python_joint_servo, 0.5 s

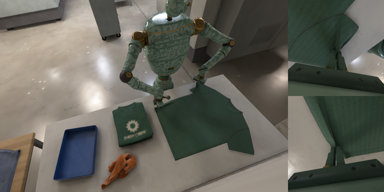R joints 75 38 -121 101 -135 63 -30, 367 -201 814, 1 0 -100, 100 0 1, 5. L joints 53 57 -104 120 63 -74 40, 260 253 814, 1 0 -100, -85 -53 -1, 6. Torso joints 421. Base. Camera 981 -448 1853, -60 12 -79, 29 95 -7
right.servo_j([1.310, 0.658, -2.106, 1.759, -2.356, 1.094, -0.530])
right.gripper.move(0.005)
left.servo_j([0.931, 1.003, -1.823, 2.088, 1.095, -1.293, 0.704])
left.gripper.move(0.006)
torso.move(0.421)
base.move(0.000, 0.000, 0.000)

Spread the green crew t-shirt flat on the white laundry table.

right.servo_j([1.330, 0.683, -2.109, 1.809, -2.320, 1.118, -0.552])
right.gripper.move(0.006)
left.servo_j([0.946, 1.019, -1.829, 2.127, 1.155, -1.336, 0.712])
left.gripper.move(0.001)
